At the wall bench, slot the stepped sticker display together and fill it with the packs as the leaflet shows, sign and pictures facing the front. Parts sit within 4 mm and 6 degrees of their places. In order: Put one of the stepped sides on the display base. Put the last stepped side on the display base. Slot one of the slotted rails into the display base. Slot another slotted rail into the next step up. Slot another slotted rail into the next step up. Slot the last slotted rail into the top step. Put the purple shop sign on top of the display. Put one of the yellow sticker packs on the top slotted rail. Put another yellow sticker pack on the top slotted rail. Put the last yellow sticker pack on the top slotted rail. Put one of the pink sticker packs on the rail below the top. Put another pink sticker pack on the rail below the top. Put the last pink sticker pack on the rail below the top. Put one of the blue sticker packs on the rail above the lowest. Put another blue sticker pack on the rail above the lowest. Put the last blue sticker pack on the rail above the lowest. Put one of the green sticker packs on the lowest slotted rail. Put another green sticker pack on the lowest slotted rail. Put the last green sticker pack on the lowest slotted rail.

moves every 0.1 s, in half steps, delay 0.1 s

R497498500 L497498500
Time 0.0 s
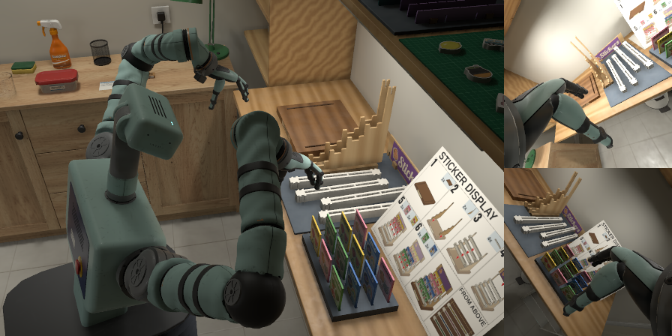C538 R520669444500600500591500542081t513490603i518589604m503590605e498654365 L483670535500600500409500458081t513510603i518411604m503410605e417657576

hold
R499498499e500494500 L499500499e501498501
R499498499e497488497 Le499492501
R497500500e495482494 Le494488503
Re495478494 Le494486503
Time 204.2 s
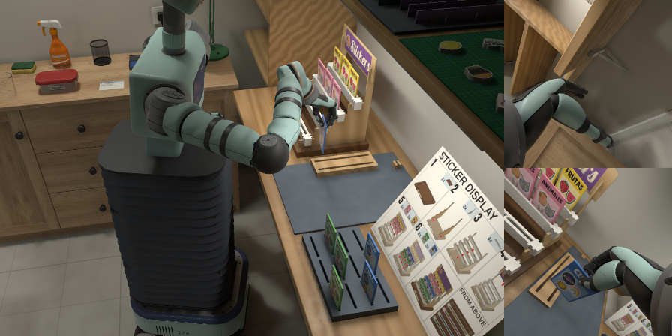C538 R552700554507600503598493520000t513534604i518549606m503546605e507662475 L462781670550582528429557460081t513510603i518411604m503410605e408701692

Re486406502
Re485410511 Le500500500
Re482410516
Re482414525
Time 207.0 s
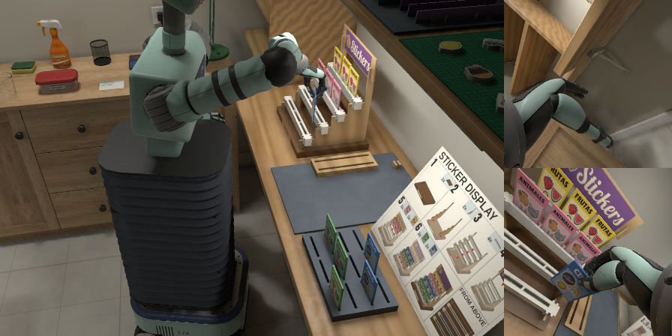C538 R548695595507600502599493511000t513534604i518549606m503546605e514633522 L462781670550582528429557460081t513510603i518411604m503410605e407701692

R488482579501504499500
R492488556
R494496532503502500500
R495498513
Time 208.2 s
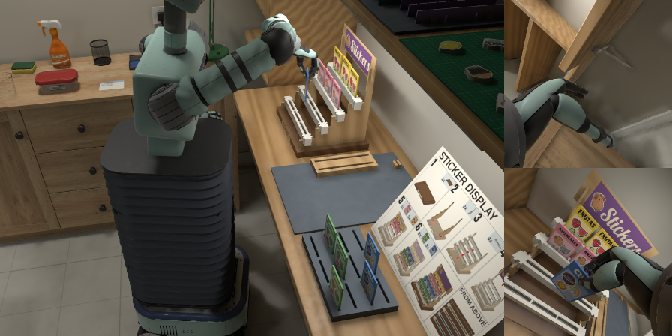C538 R546693623507600503599493515000t513534604i518549606m503546605e518633545 L457781675548582532432558455081t513510603i518411604m503410605e402701693

B510513537
B505507521
hold
hold
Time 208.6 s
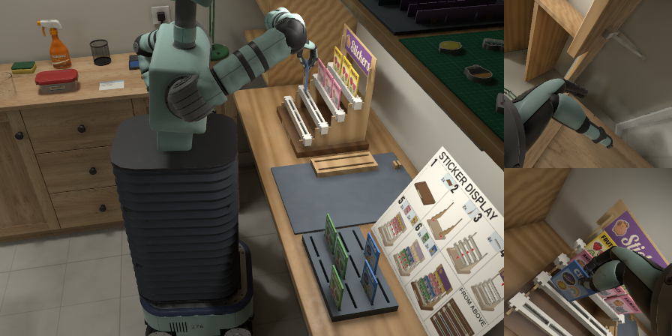C538 R546694636506600503597494522000t513534604i518549606m503546605e523633554 L454782681545582534435557450081t513510603i518411604m503410605e397701693

hold
hold
hold
hold
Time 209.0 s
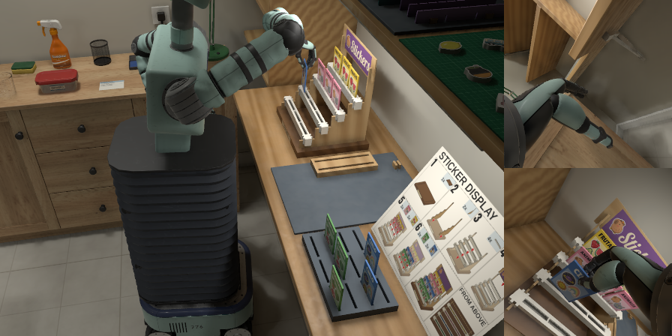C538 R545693634506600504597493522000t513534604i518549606m503546605e523633554 L453781680545582535435557450081t513510603i518411604m503410605e397701693

hold
hold
hold
hold
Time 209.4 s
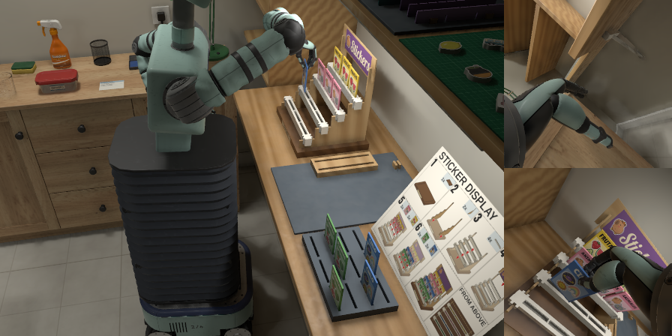C538 R545693634506600504597493522000t513534604i518549606m503546605e523633554 L453781680545582535435557450081t513510603i518411604m503410605e397701693

hold
hold
hold
hold
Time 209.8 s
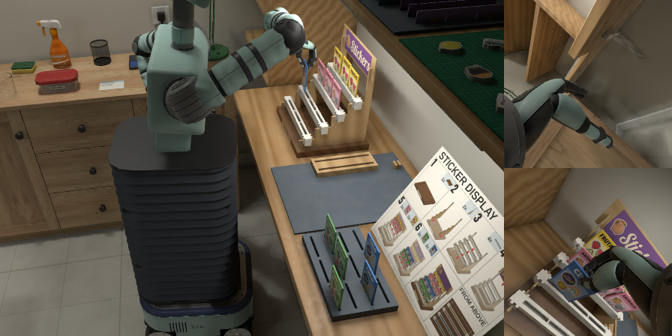C538 R545693634506600504597493522000t513534604i518549606m503546605e523633554 L453781680545582535435557450081t513510603i518411604m503410605e397701693

R500496497
R507500499
R513506502499500499500
R510514502
R504518499
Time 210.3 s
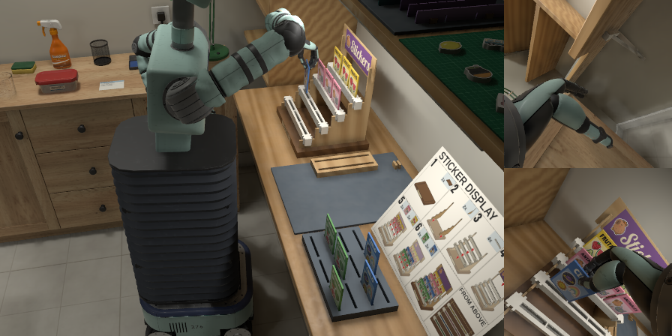C538 R548695635507600503597493522000t513534604i518549606m503546605e523635555 L453781680545582535435557450081t513510603i518411604m503410605e397701693

R500512497501498499500
hold
hold
hold
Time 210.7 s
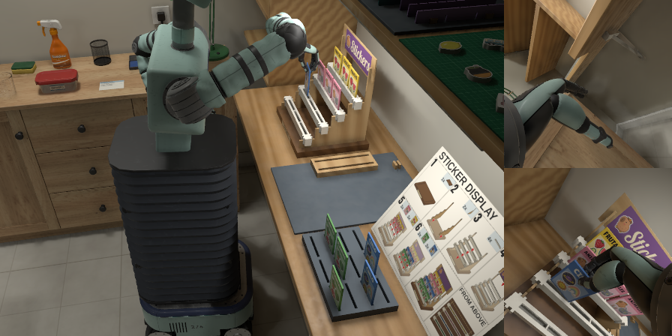C538 R548697635507600503597492523000t513534604i518549606m503546605e524636555 L453781680545582535435557450081t513510603i518411604m503410605e397701693

hold
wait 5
Re519540494
Re533582489
Re531600493
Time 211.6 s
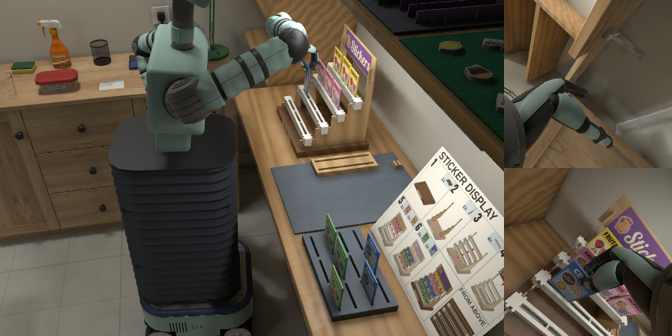C538 R548697635507600503597492523000t513534604i518549606m503546605e527645553 L453781680546582535435557450081t513510603i518411604m503410605e397701693

Re523608501
Re511612509
Re499614517
Re486612526
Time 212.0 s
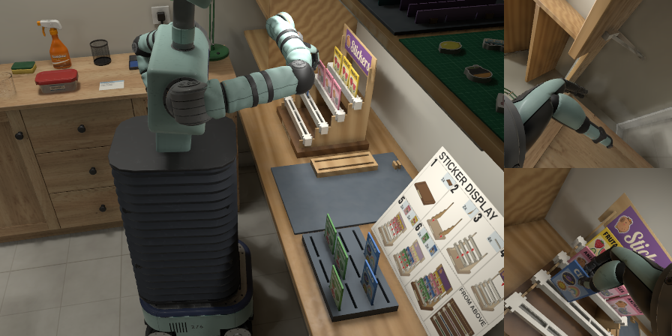C538 R548697635507600503597493523000t513534604i518549606m503546605e531662553 L454781680545582535435557450081t513510603i518411604m503410605e397701693

Re475608531
Re478570526
hold
hold
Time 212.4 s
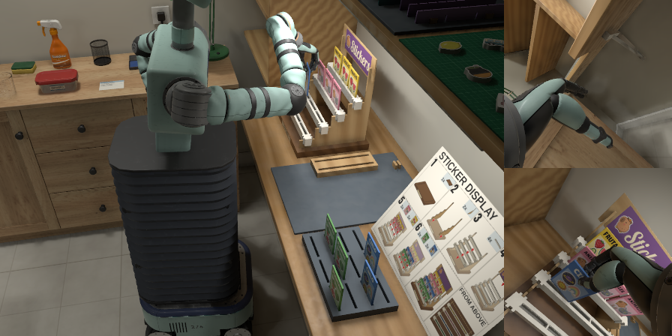C538 R548697635507600503597493523000t513534604i518549606m503546605e527683558 L453781680545582535435557450081t513510603i518411604m503410605e397701693

hold
R499498499499498499500
R497500497500494497500e505492493
R497500497501492499500e508490488
R497500497501492499500e508492488
